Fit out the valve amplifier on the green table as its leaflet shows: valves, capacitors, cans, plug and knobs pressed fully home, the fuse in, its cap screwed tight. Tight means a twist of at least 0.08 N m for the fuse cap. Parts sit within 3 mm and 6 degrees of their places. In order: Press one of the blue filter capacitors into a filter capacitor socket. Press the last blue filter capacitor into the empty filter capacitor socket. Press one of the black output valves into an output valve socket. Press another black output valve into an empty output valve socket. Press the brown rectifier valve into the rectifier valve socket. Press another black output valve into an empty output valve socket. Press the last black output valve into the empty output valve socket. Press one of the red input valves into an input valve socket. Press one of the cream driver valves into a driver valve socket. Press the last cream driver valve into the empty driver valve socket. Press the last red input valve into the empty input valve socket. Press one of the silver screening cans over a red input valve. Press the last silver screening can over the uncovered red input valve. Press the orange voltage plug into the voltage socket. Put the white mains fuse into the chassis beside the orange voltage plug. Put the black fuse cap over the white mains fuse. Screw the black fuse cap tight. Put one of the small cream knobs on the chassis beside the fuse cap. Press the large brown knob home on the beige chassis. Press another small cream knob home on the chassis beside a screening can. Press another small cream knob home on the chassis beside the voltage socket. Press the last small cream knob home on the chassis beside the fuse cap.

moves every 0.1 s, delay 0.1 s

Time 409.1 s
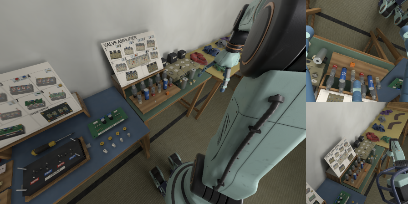C550 R582584363500600501416500446142t500418647i571541647m429541647e545511284

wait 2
B501497500
B502494501
B503492501
B504490501
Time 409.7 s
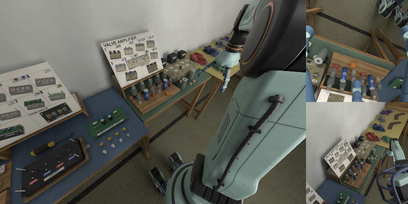C550 R582584363500600501416501446142t500418647i571541647m429541647e545511284

B505487501
B506484502
B507482502
B508480502
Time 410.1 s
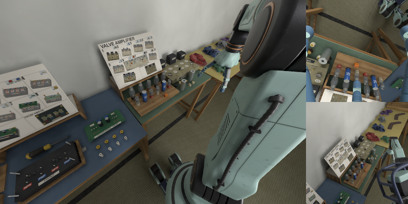C550 R582584363500600501416501446142t500418647i571541647m429541647e544511283

B509477502
B510475503
B511473503
B511471503
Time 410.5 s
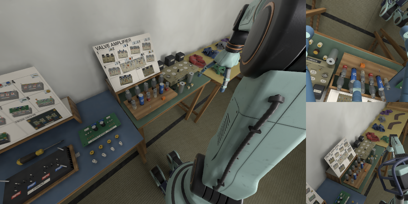C550 R582584363500600501416501446142t500418647i571541647m429541647e544511283

B512470503
B513468503
B513467503
B513465504
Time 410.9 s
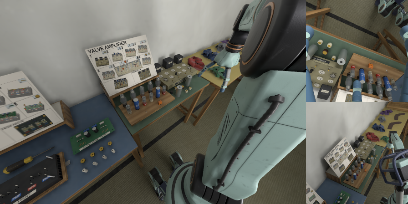C550 R582584363500600501416501446142t500418647i571541647m429541647e544511283

B514464504
B515463504
B515462504
B515461504
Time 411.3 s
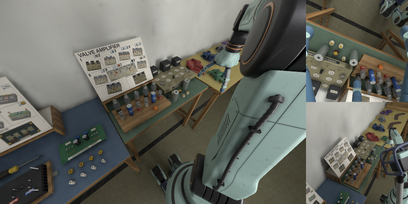C550 R582584363500600501416501446142t500418647i571541647m429541647e544511282

B516460504
B516460504
B516460504
B515460504
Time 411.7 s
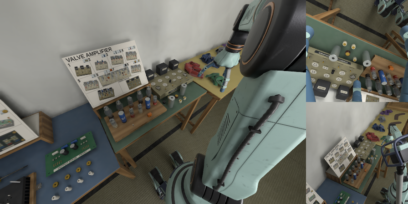C550 R582584363500600501416500446142t500418647i571541647m429541647e544511282

B515460505
B516460505
B516461504
B515462504
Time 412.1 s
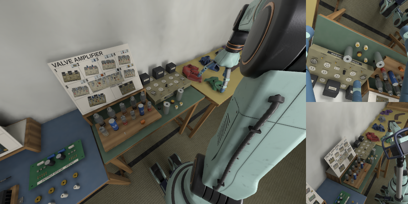C550 R582584363500600501416500446142t500418647i571541647m429541647e543511282

B514463504
B514464504
B514464503
B514466503
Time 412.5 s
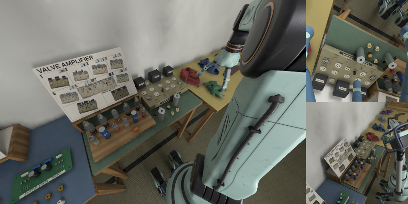C550 R582584363500600501416500446142t500418647i571541647m429541647e544511282

B513467503
B512469504
B511471503
B511473503
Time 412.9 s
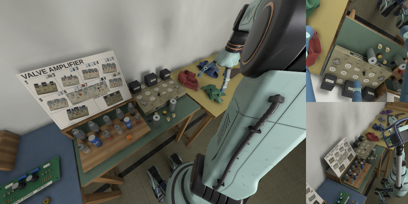C550 R582584363500600501416500446142t500418647i571541647m429541647e544511283

B510474503
B509476503
B508479502
B508481502
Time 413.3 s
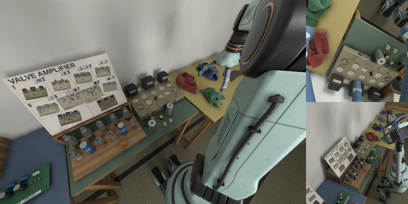C550 R582584363500600501416500446142t500418647i571541647m429541647e544511283

B507484502
B505486501
B504488501
B503491501
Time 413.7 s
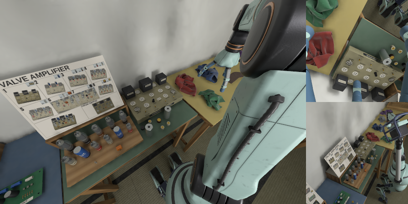C550 R582584363500600501416500446142t500418647i571541647m429541647e544511283

B503494501
B502497500
hold
hold
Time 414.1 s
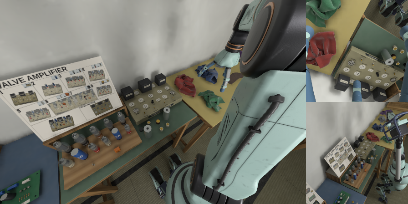C550 R582584363500600501416500446142t500418647i571541647m429541647e545511284

hold
hold
hold
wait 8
R494500499500501500500t500502500i498499500m502499500
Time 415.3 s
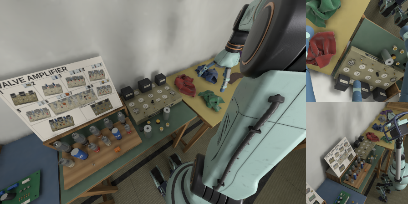C550 R582584363500600501416500446142t500418647i571541647m429541647e545511284

R486500499500503500500t500512500i490494500m510494500
R475499498500506500500
R466499497500508500500t500508501i496498501m504498501
R459499496500509500500t500515503i479488503m521488503
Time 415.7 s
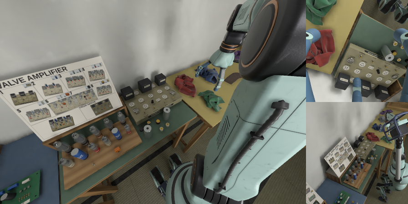C550 R574584362500600501412501452126t500429647i562535647m438535647e543510282

R454499495500510500500t500499499i498499499m502499499
R453498495499511500500i500500498m500500498
R452498495499511501500t500495498i504502498m496502498
R453499496500511501500i504503499m496503499
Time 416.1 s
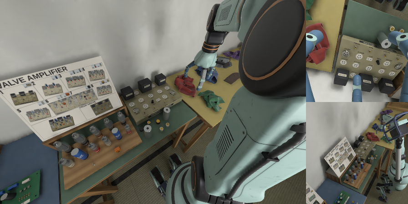C550 R555583360501600500406501466118t500430647i557533647m443533647e539509275

R453499496500511501500t500501500
R453499495500511501500
R453499495500511501500
R457499496500510501500
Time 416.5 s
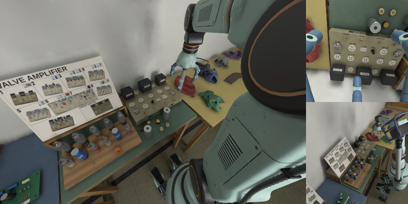C550 R534583357501600501402501482121t500431647i559534647m441534647e538508271

R462499497500509501500
R472499498500506501500
R481499499499504501500
R491500499
